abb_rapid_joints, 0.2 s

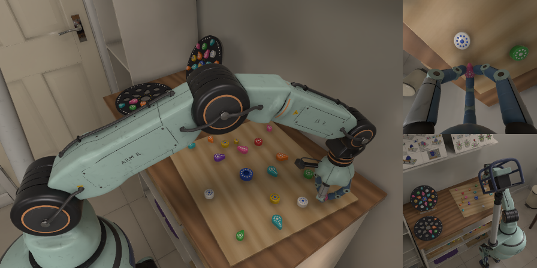R joints 19 51 61 3 60 -36, 595 -209 49, 0 0 -100, 96 27 0, 14, tips 0 -15 145, 13 8 146, -13 8 146. Torso joints 258. Base. Camera 67 -451 721, 37 66 -66, 85 -52 -5
MoveAbsJ [18.7,51.1,60.6,3.0,60.2,-35.8], vmax, fine, tool0;
g_MoveTo 14.4;
Set_thumb [0.0,-15.4,145.4];
Set_index [13.2,7.7,145.7];
Set_middle [-12.8,7.6,145.6];
Set_torso [258.2];
Set_base [0.0,0.0,0.0];

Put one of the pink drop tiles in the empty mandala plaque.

MoveAbsJ [16.7,47.0,66.9,2.7,57.9,-30.8], vmax, fine, tool0;
g_MoveTo 11.5;
Set_thumb [0.0,6.3,132.5];
Set_index [-14.9,-9.2,124.7];
Set_middle [15.1,-8.4,124.6];
Set_base [-0.1,0.1,0.0];
